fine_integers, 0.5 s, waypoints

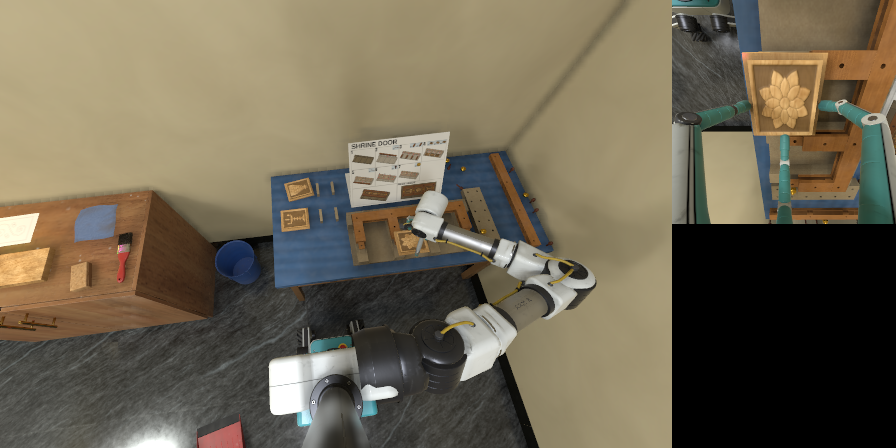R 424 -406 103, 0 -15 -99, 87 -49 8, 83, tips 0 -61 199, 54 33 200, -16 11 196. Base. Camera 39 -19 1156, 43 -5 -90, -13 -99 -1
42401,-40562,10262,26042,15035,-1090,8297,0,-6120,19893,5380,3254,19953,-1624,1095,19599,0,0,0

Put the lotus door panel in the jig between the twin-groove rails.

40568,-43707,8268,26052,15037,-1149,6770,100,-3226,19694,2469,-338,19354,-1221,593,19398,-4,-5,-2
